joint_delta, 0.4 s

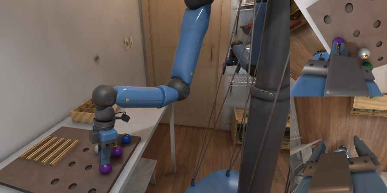R joints 33 -4 117 0 -93 0, 412 -432 80, 29 -19 -94, -54 -84 0, 94. L joints 98 14 95 0 -97 0, 14 690 69, -3 19 -98, 99 13 0, 11. Torso joints 781. Base. Camera -489 751 477, 84 -40 -37, -46 -88 -9

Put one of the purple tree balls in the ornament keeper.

L500505527501467500498 B500500500
